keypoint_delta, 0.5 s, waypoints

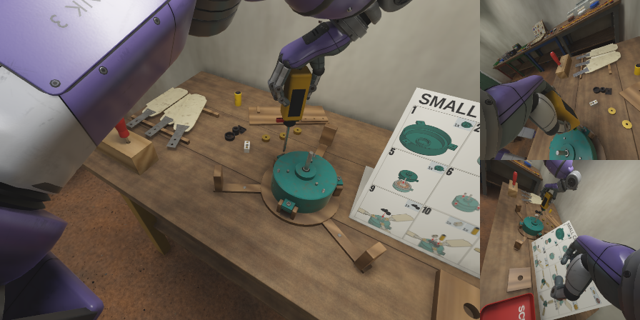R 478 169 55, 0 100 0, -34 0 94, 16, tips 17 25 106, 17 69 108, 6 44 74, -10 40 66. L 111 256 426, 1 100 2, 100 -1 4, 36, tips 16 -20 125, 21 -71 126, 4 -71 125, -12 -66 122. Base. Head 32 47. Camera 491, 0 73 68, 100 0 0

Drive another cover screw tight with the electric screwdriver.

R500500500502500496499500504t500500500i500500500m500500500r500500500 L500516497486500501516500508t501472492i499516496m500509497r501502499 B500500500
